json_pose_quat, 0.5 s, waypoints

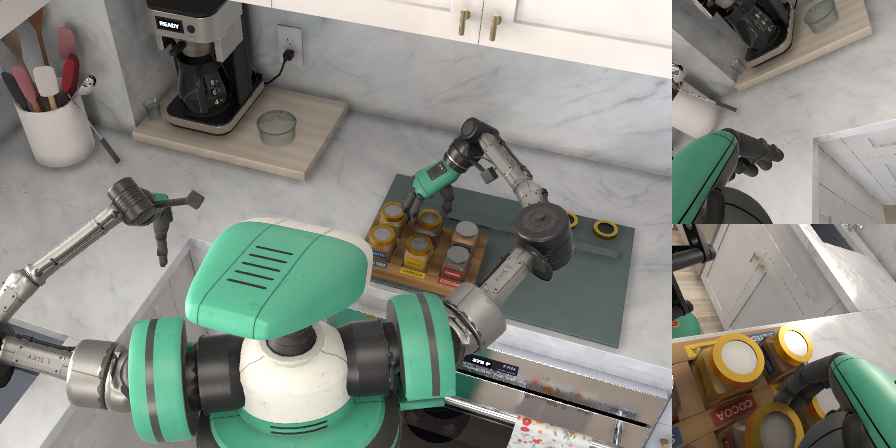R 512 -324 96, -1 -1 -100, -15 99 -1, 48, tips 15 15 124, 23 78 126, 6 78 125, -10 42 56, -21 42 51. L 392 228 221, 0 0 -100, -100 0 0, 96, tips 15 12 123, 21 -106 124, 4 -106 125, -13 -107 122, -28 -104 102. Base. Camera -659 -8 1258, 71 -7 -70, -11 -99 -2
{"right": {"position": [0.512, -0.324, 0.096], "rotation": [0.005, 0.075, -0.997, 0.006], "gripper": 0.048, "thumb": [0.015, 0.015, 0.124], "index": [0.023, 0.078, 0.126], "middle": [0.006, 0.078, 0.125], "ring": [-0.010, 0.042, 0.056], "little": [-0.021, 0.042, 0.051]}, "left": {"position": [0.392, 0.228, 0.221], "rotation": [0.001, 0.707, -0.707, 0.000], "gripper": 0.096, "thumb": [0.015, 0.012, 0.123], "index": [0.021, -0.106, 0.124], "middle": [0.004, -0.106, 0.125], "ring": [-0.013, -0.107, 0.122], "little": [-0.028, -0.104, 0.102]}, "base": [0.000, 0.000, 0.000]}

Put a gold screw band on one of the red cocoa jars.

{"right": {"position": [0.511, -0.320, 0.094], "rotation": [0.007, -0.426, -0.905, -0.002], "gripper": 0.033, "thumb": [0.016, 0.024, 0.124], "index": [0.023, 0.074, 0.125], "middle": [0.006, 0.075, 0.124], "ring": [-0.010, 0.043, 0.056]}, "left": {"position": [0.392, 0.227, 0.221], "rotation": [-0.001, 0.707, -0.707, 0.001]}, "base": [0.000, 0.000, 0.001]}
